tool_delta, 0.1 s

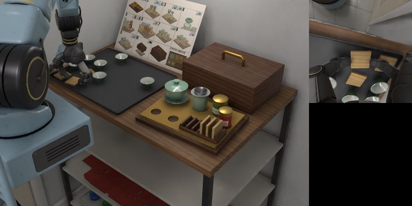R -361 825 1414, -6 100 4, -85 -8 52, 48, tips 0 -37 158, 30 125 157, 0 34 160, -30 125 157. Base. Camera 838, -2 56 83, 100 3 0

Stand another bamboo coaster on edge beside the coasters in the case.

R500500501500500500485t500500506i500497503m500495499r500496503
